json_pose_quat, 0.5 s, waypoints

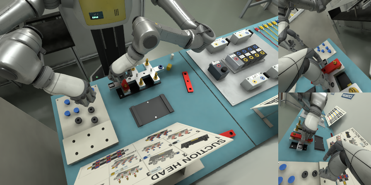R 607 -146 153, 0 0 -100, 34 94 0, 18, tips 15 27 134, 17 75 135, 7 47 80, -11 44 71. L 501 5 81, 1 0 -100, -20 98 0, 10, tips 17 -32 122, 18 -69 123, 7 -48 68, -11 -46 60. Base. Camera 911 -21 642, -50 13 -86, 25 97 0
{"right": {"position": [0.607, -0.146, 0.153], "rotation": [0.001, 0.173, 0.985, -0.001], "gripper": 0.018, "thumb": [0.015, 0.027, 0.134], "index": [0.017, 0.075, 0.135], "middle": [0.007, 0.047, 0.080], "ring": [-0.011, 0.044, 0.071]}, "left": {"position": [0.501, 0.005, 0.081], "rotation": [0.003, -0.100, 0.995, -0.001], "gripper": 0.010, "thumb": [0.017, -0.032, 0.122], "index": [0.018, -0.069, 0.123], "middle": [0.007, -0.048, 0.068], "ring": [-0.011, -0.046, 0.060]}, "base": [0.000, 0.000, 0.000]}

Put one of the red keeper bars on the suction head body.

{"right": {"thumb": [0.014, 0.027, 0.134], "ring": [-0.011, 0.043, 0.071]}, "left": {"position": [0.501, 0.005, 0.067], "gripper": 0.000, "thumb": [0.017, -0.035, 0.121], "index": [0.019, -0.065, 0.122]}}
